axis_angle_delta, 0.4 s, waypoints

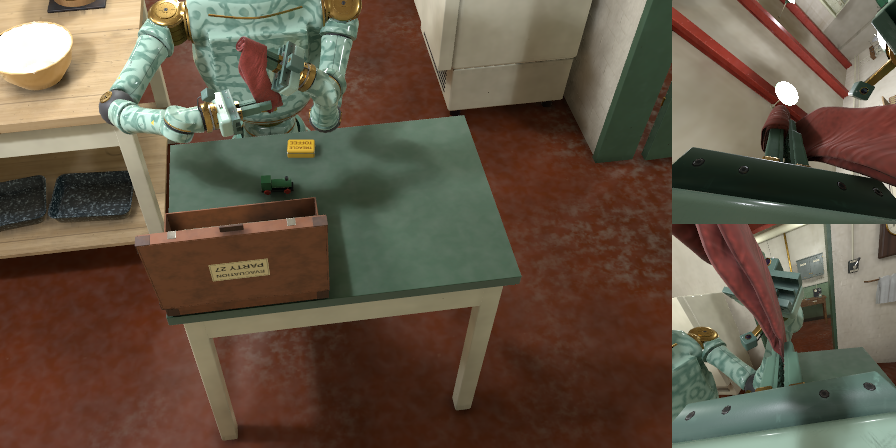R 525 5 378, -21 98 0, 98 21 0, 4. L 499 -12 510, 0 -81 59, 90 -25 -35, 4. Base. Camera 1883 31 1542, -64 6 -77, 12 99 -2

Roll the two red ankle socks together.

right position: -0.3 -0.3 -0.1; rotation: 0.01 0.01 -1.00 2.9; gripper: 0.0
left position: 0.0 0.1 -0.5; rotation: 0.89 -0.39 0.23 8.7; gripper: 0.0
base: 0.0 0.0 0.0
